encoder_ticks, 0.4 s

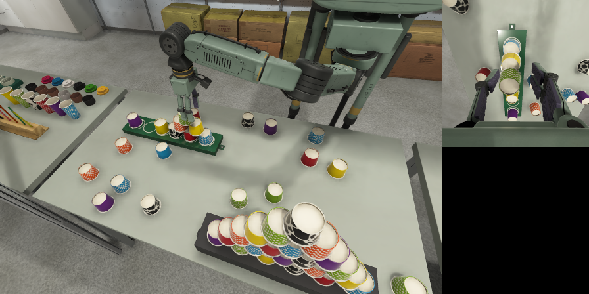R joints 20 115 87 68 -112 -101 -1, 545 -498 1016, 0 0 -100, 100 -1 0, 62. Torso joints 608. Base. Camera 1037 -183 1517, -57 -25 -78, -33 94 -7
2278,3351,3038,2826,776,897,2037,62,608,0,0,2048

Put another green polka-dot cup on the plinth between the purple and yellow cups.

2097,3356,2989,2977,752,910,2058,62,608,0,0,2048
